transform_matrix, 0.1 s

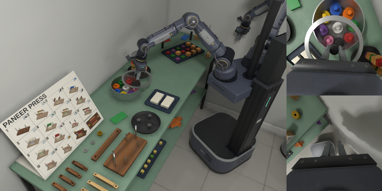R 355 -301 96, 21 -3 -98, -13 -99 0, 22. L 305 714 123, 3 20 -98, 98 -19 0, 27. Base. Camera -786 1342 1067, 64 -40 -66, -52 -85 1
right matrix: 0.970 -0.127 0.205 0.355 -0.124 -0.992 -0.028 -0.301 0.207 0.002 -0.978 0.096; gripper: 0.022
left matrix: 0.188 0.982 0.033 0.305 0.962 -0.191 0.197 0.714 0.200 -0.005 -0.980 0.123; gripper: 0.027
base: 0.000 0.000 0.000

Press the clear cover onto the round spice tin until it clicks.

left matrix: 0.187 0.982 0.036 0.323 0.960 -0.190 0.206 0.763 0.209 -0.004 -0.978 0.121; gripper: 0.000
